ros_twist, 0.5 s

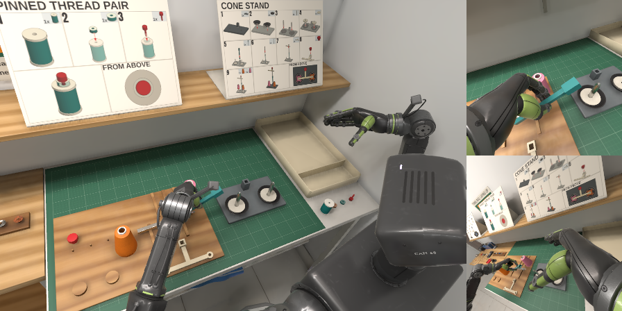R 358 -284 1183, 16 89 -42, 98 -18 0, 96, tips 15 -12 123, 21 106 124, 4 106 125, -13 107 122, -28 104 102. L 485 120 923, -8 -45 -89, -99 16 1, 6, tips 16 -37 124, 24 -59 125, 7 -58 125, -10 -43 56, -22 -42 51. Base. Camera 43 415 1681, 53 -48 -70, -56 -81 14

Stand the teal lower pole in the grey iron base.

right_twist: {linear: {x: 0.000, y: -0.001, z: 0.000}, angular: {x: 0.00, y: 0.00, z: 0.00}}
right_gripper: {position: 0.096}
right_thumb: {thumb_x: 0.000, thumb_y: 0.000, thumb_z: 0.000}
right_index: {index_x: 0.000, index_y: 0.000, index_z: 0.000}
right_middle: {middle_x: 0.000, middle_y: 0.000, middle_z: 0.000}
right_ring: {ring_x: 0.000, ring_y: 0.000, ring_z: 0.000}
right_little: {little_x: 0.000, little_y: 0.000, little_z: 0.000}
left_twist: {linear: {x: 0.022, y: -0.149, z: 0.077}, angular: {x: -0.70, y: 0.09, z: 0.02}}
left_gripper: {position: 0.000}
left_thumb: {thumb_x: 0.000, thumb_y: 0.000, thumb_z: 0.000}
left_index: {index_x: 0.000, index_y: 0.000, index_z: 0.000}
left_middle: {middle_x: 0.000, middle_y: 0.000, middle_z: 0.000}
left_ring: {ring_x: 0.000, ring_y: 0.000, ring_z: 0.000}
left_little: {little_x: 0.000, little_y: 0.000, little_z: 0.000}
cmd_vel: {linear: {x: 0.000, y: 0.000}, angular: {z: 0.000}}
